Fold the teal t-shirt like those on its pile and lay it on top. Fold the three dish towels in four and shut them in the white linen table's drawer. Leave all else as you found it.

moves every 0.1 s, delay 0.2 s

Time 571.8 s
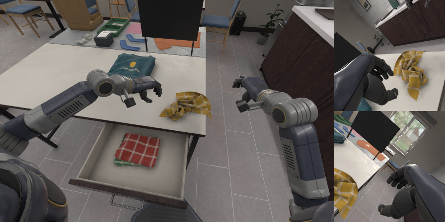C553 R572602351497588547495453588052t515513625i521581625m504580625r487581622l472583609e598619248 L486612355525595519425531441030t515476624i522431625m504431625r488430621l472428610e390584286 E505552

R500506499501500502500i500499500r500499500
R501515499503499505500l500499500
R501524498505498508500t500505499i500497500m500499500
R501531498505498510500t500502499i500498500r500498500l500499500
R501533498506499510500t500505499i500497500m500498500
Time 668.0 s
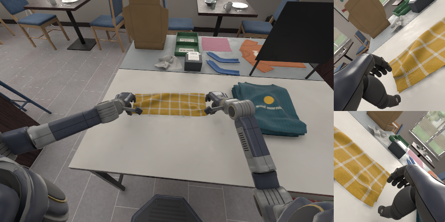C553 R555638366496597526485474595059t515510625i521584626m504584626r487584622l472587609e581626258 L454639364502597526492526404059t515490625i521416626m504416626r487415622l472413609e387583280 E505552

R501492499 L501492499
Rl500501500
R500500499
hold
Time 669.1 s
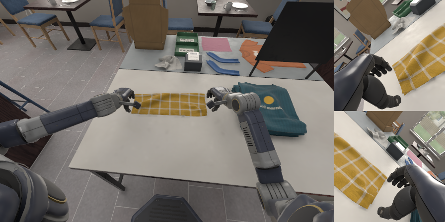C553 R556632366496597524485476596062t515508625i521585625m504585626r487586621l472588609e583624262 L454632364502597524492524403061t515491625i521415626m504414625r487414622l472412609e385578281 E505552

hold
R502496495t500501500
R505491489502501500500
R509484482503501500500t500502500i500499500m500499500r500499500l500498500
R512477474503501501500t501508500i500496500m500497500
R515473470504502501500t500502500i500499500m500499500r500498500l500498500
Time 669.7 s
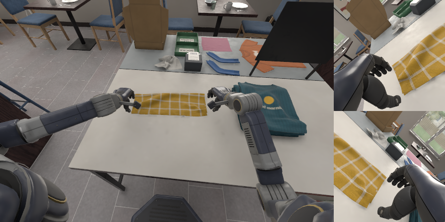C553 R557631364496597525485475596062t515508625i521585625m504585626r487586621l472588609e583624260 L454633363502597524492524403061t515491625i521415626m504414625r487414622l472412609e385578281 E505552

R516473469505502500500t501509499i500495499m500496499e498506482
R515473470504502500500t500499500i500499500m500499500r500498500l500499500e499504484
R515473470504502501500l500499500e498503486
R515473469504502501500t499497500i500500501m500499500r500498500l500498500e498503488
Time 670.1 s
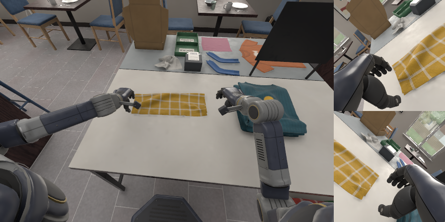C553 R563620352496595532488468594054t515513625i521582625m504583625r487584622l473585609e581627252 L454632364502597524492524403061t515491625i521415626m504414625r487414622l472412609e385578281 E505552

R515474469504502501500m500499500
R513476473504502500500t500503500i500498500r500498500
R510481479503501500500t500501500i500499500m500499500
R506489487
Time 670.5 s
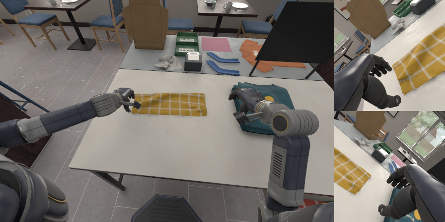C553 R569608339496592538491462592053t515513624i521581626m504581625r487582622l473583609e580629246 L454632364502597524492524403061t515491625i521415626m504414625r487414622l472412609e385577281 E505552

R503496494t500499500
hold
hold
hold
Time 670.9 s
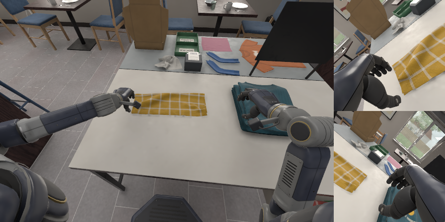C553 R572602334496591541492459591051t515514624i521580626m504580625r487581622l473583609e580629245 L454632364502597524492524403061t515491625i521415626m504414625r487414622l472412609e385577282 E505552

L500499499
L500499501499501502500e502501503
L499500505499502504500e504501506
L499500507498503505500e505503507
L499500509497504506500e507504509
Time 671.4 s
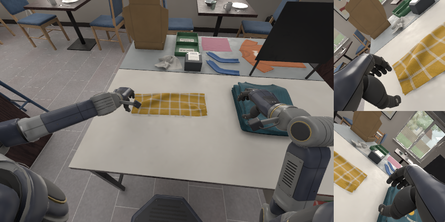C553 R572602334496591540492459591052t515513624i521580626m504580625r487581622l473583609e580629245 L454632364500597523490523403061t515491625i521415626m504414625r487414622l472412609e386578282 E505552

L501500510497505508500e509506511
R501499499 L502500511496507509500e511506513
L503500512494509509500e512506514
L504500512493510509500e514509514
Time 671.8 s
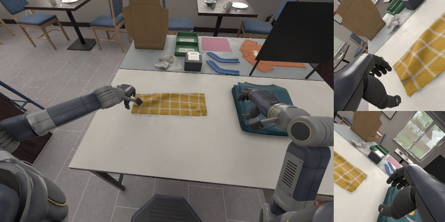C553 R572602334496591540492460591052t515513624i521580626m504580625r487581622l473583609e580629245 L453633369491598519481517403061t515491625i521415626m504414625r487414622l472412609e389579286 E505552

L507501510493512508500e515510514
L510501508492514507500e517509515
L513501506491516506500e518509515
L516501504490519505500e520510515
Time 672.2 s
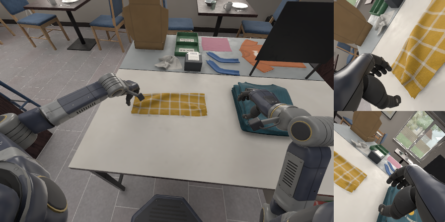C553 R572602334496591540492460591052t515513624i521580626m504580625r487581622l473583609e581629245 L455633374482598510464503407061t515491625i521415626m504414625r487414622l472412609e394583292 E505552

L519501502490521503500e521510515
L522501501491523501500e521509513
L524501499492524499500e522510512
L525501496493524496500e521510510
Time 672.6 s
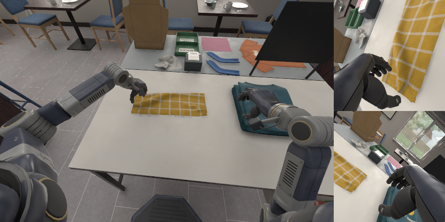C553 R572602334496591540492460591052t515513624i521580626m504580625r487581622l473583609e581629245 L463634375478597501439487422061t515491625i521415626m504414625r487414622l472412609e403587298 E505552

L526500495495524494500e520509509
L526499495496524493500e520508508
L526498494497523492500e520507507
L524498494499521491500e518507506
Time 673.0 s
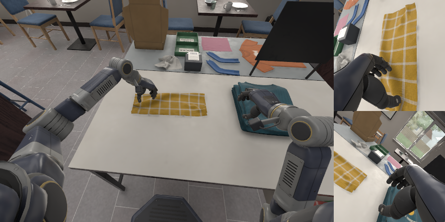C553 R572602334496591540492460591052t515513624i521580626m504580625r487581622l473583609e580629245 L474635374484599499414486451061t515491625i521415626m504414625r487414622l472412609e412591303 E505552

L522498494500518491500e516506504
L519498494500516491500
L516497494501513492500
L513498495501510493500
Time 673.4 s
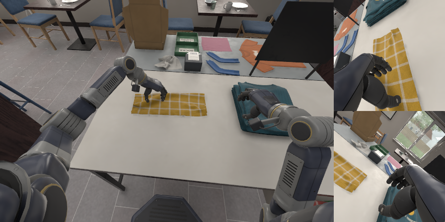C553 R572603334496591540492459591052t515513624i521580626m504580625r487581622l473583609e580629244 L485634372497600500402497480061t515491625i521415626m504414625r487414622l472412609e419594305 E505552

L509498497501507495500
L505499498500504497500
hold
hold
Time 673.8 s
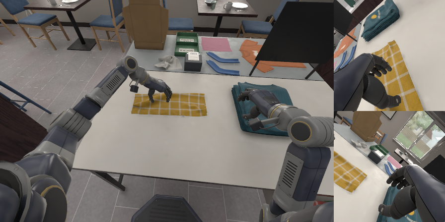C553 R572603334496591540492460591052t515513624i521580626m504580625r487581622l473583609e580629244 L491634371506600501400506493061t515491625i521415626m504414625r487414622l472412609e423595306 E505552

hold
hold
hold
L499499499
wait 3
B503500497
B512502487
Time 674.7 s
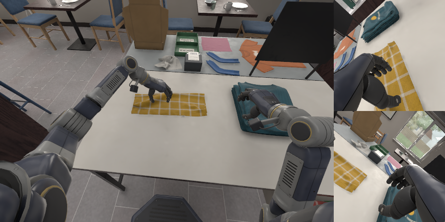C553 R572603334496591540492460591052t515513624i521580626m504580625r487581622l473583609e580629244 L491634370507600500400507494061t515491625i521415626m504414625r487414622l472412609e424595306 E505552

B524505474
B531507467
B529506471
B518504482
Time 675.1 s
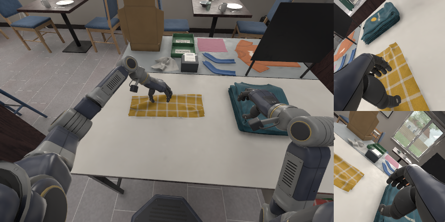C552 R572602335496591541492459591052t515513624i521580626m504580625r487581622l473583609e580629247 L491633372507600501400507494061t515491625i521415626m504414625r487414622l472412609e424595309 E505552

hold
hold
hold
hold
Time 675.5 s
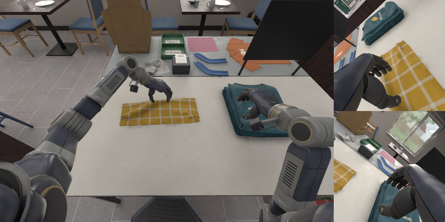C553 R572603332496592540492460591052t515513624i521580626m504580625r487581622l473583609e580629241 L491634369507600499400507494061t515491625i521415626m504414625r487414622l472412609e423595304 E505552

hold
hold
hold
hold
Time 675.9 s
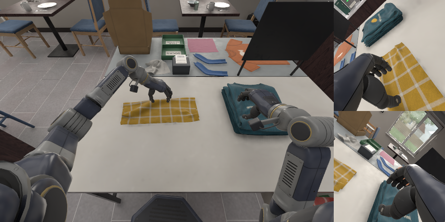C553 R572603334496591540492460591052t515513624i521580626m504580625r487581622l473583609e580629245 L491634371507600500400507494061t515491625i521415626m504414625r487414622l472412609e424595307 E505552

hold
hold
L500504500
L500508499500500501500i500498500r500501500l500501500
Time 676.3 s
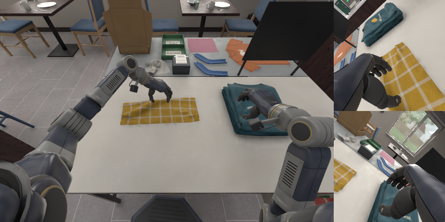C553 R572602334496591540492459591052t515513624i521580626m504580625r487581622l473583609e580629245 L491633370507600500400507494061t515491625i521415626m504414625r487414622l472412609e423595307 E505552

L499513498500500502500t501495500i500501500m500502500
L499517498t500498500r500502500l500502500
L499519499500499502500t500496500i500501500
L499519499500499502500t501490499i500505499m500504499r500502500l500502500
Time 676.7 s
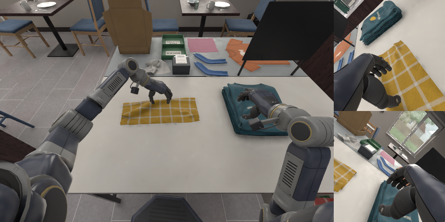C553 R572603334496591540492460591052t515513624i521580626m504580625r487581622l473583609e580629244 L491637370506600500400506494061t515490625i521414626m504415626r487415622l472413609e424596306 E505552

L499518498501500502500t500498500i500500499m500501500
L499518498501500502500t500494500i500504500m500503500
L500518499t499506500i500499500m500500501r500501500
L500518499500500501500t500505500
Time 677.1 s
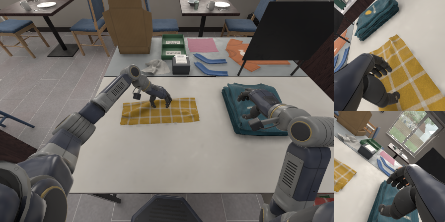C553 R572603334496591540492460591052t515513624i521580626m504580625r487581622l473583609e580629244 L490646370503600500400503494049t516483624i521418625m504418625r488417622l472415609e426599305 E505552

L499514499i500499500m500499500
L499510499
hold
hold
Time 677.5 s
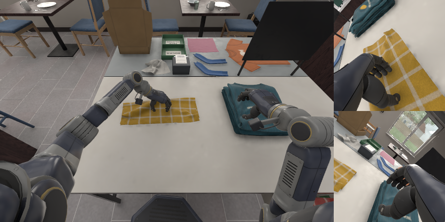C553 R572603334496591540492460591052t515513624i521580626m504580625r487581622l473583609e580629244 L490653370501600500400501494055t515488624i521418625m504418626r488417622l472415609e427601304 E505552

L499502499
hold
Lt500499500r500503500l500503500
Lt500491500i500504500m500502500r500506500l500506500
Lt501483498i500509499m500505499
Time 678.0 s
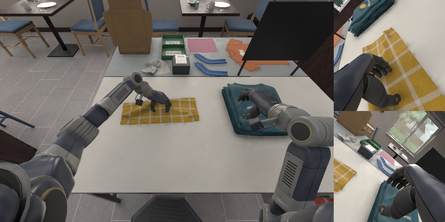C553 R572603334496591540492459591052t515513624i521580626m504580625r487581622l473583609e580629245 L490654370501600500400501493055t515488624i521418625m504418625r488418622l472416609e428602304 E505552

Lt501477496i499512499m500507499
Lt501480496i499511499m500508499r500504500l500504500
Lt501490498m500506499r500506500l500506500
Lt500500501i500504500m500505500r500508500l500507500
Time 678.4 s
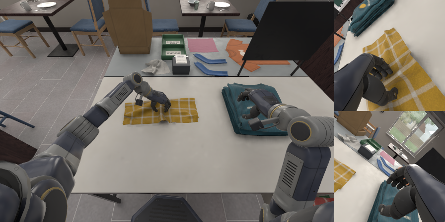C553 R572603334496591540492460591052t515513624i521580626m504580625r487581622l473583609e580629245 L490654370501600500400501493030t516470622i521427625m504424624r488423622l472421609e428602304 E505552

Lt500504502m500502501r500505500
Lt499509502i501498500m500499501r500499500l501500500
Lt499513502i501495501m500497501r500495500l500495500
Lt499513502i500494501m500496501r500494500l500494500
